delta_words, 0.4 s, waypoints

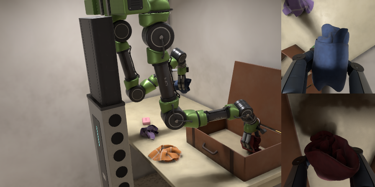R 502 758 1285, 0 100 0, -86 0 -51, 14, tips 0 -16 144, 12 15 146, -12 16 146. L 227 553 1749, 0 100 0, 38 0 92, 16, tips 0 16 145, 12 -17 146, -12 -16 146. Base. Camera 815, -3 31 95, 100 9 0

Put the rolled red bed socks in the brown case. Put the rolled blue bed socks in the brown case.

R right 6 down 14 away 4 close 14t500504499i500497499m500497499 L right 0 tipaway 0 close 14t500495498i500504498m500505499 B500500500
